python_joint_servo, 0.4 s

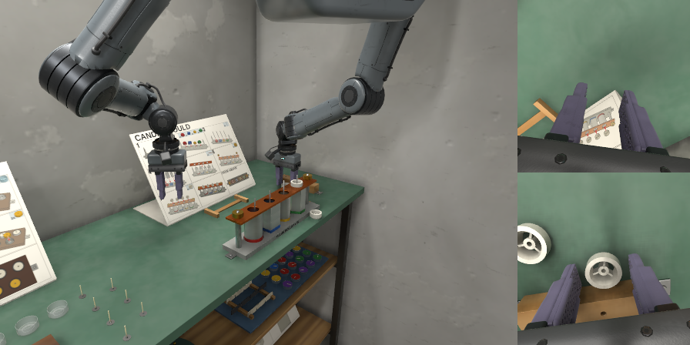R joints 6 -6 -2 63 18 -69 56, 429 -201 23, 0 0 -100, 94 34 -1, 54. L joints 9 43 -38 98 -74 -50 83, 323 271 131, 0 0 -100, 48 88 0, 37. Torso joints 728. Base. Camera -549 508 521, 80 -48 -35, -51 -86 0
right.servo_j([0.107, -0.111, -0.032, 1.096, 0.308, -1.197, 0.982])
right.gripper.move(0.054)
left.servo_j([0.157, 0.742, -0.660, 1.712, -1.293, -0.864, 1.441])
left.gripper.move(0.037)
torso.move(0.728)
base.move(0.000, 0.000, 0.000)

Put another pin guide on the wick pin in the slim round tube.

right.servo_j([0.111, -0.112, -0.029, 1.086, 0.305, -1.188, 0.982])
right.gripper.move(0.032)
